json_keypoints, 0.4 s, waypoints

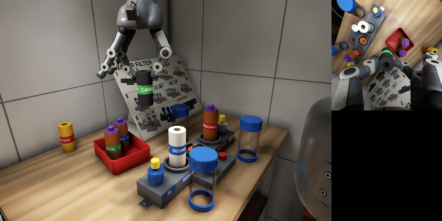R 599 194 989, 0 1 -100, 44 90 1, 34, tips 0 -31 175, 30 107 171, 0 26 178, -30 107 171. Camera 41 310 1081, 90 -28 -34, -31 -95 -3
{"arm": {"points": [598.6, 193.4, 1109.2, 587.0, 169.8, 989.0, 611.2, 218.4, 989.4], "thumb": [0.0, -31.2, 175.1], "index": [30.3, 106.6, 171.2], "middle": [0.0, 26.5, 177.6], "ring": [-30.3, 106.6, 171.2]}}

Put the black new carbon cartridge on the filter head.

{"arm": {"points": [540.5, 92.4, 1039.6, 531.6, 73.9, 919.7, 548.9, 109.5, 919.5], "thumb": [0.0, -14.0, 169.5], "index": [30.3, 108.3, 170.4], "middle": [0.0, 1.5, 168.2], "ring": [-30.3, 108.3, 170.4]}}
